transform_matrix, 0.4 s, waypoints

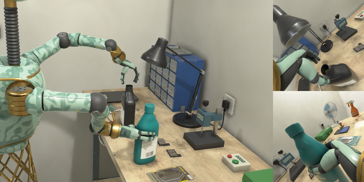R 539 -87 140, 88 42 -20, 42 -91 -7, 56, tips 12 10 105, 17 79 107, 3 77 107. L 558 222 246, 1 1 -100, -98 -21 -1, 55, tips 13 -5 105, 18 -73 105, 3 -74 106. Camera 106 -1180 726, 31 89 -34, 95 -31 6
right matrix: 0.210 0.418 0.884 0.539 0.024 -0.906 0.423 -0.087 0.977 -0.067 -0.201 0.140; gripper: 0.056; thumb: 0.012 0.010 0.105; index: 0.017 0.079 0.107; middle: 0.003 0.077 0.107
left matrix: 0.212 -0.977 0.008 0.558 -0.977 -0.212 0.006 0.222 -0.004 -0.009 -1.000 0.246; gripper: 0.055; thumb: 0.013 -0.005 0.105; index: 0.018 -0.073 0.105; middle: 0.003 -0.074 0.106

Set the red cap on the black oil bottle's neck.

right matrix: 0.212 0.418 0.883 0.539 0.025 -0.906 0.423 -0.086 0.977 -0.068 -0.203 0.138; gripper: 0.040; thumb: 0.017 0.033 0.101; index: 0.017 0.072 0.108; middle: 0.003 0.062 0.105
left matrix: 0.212 -0.977 0.007 0.557 -0.977 -0.212 0.006 0.222 -0.004 -0.009 -1.000 0.212; index: 0.018 -0.074 0.106
